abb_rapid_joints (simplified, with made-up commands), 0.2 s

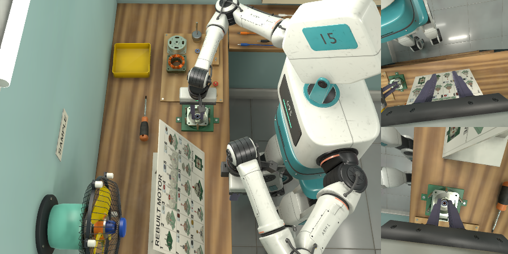R joints 65 53 -79 118 -108 89 -17, 385 -216 34, 0 0 -100, 99 -16 0, 21. L joints 109 47 -79 121 -66 104 -111, 339 177 283, 0 0 -100, 16 99 0, 51. Torso joints 370. Base. Camera 526 628 1578, -6 -46 -89, -99 14 -1
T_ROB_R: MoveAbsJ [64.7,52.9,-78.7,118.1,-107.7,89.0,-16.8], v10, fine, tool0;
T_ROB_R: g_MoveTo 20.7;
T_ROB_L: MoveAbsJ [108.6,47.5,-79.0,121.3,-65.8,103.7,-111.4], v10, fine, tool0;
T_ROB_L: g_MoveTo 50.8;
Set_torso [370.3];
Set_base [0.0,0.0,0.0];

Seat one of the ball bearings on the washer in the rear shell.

T_ROB_R: MoveAbsJ [64.6,52.9,-78.8,118.0,-107.8,89.0,-16.4], v10, fine, tool0;
T_ROB_R: g_MoveTo 35.7;
Set_base [-0.1,0.0,0.0];
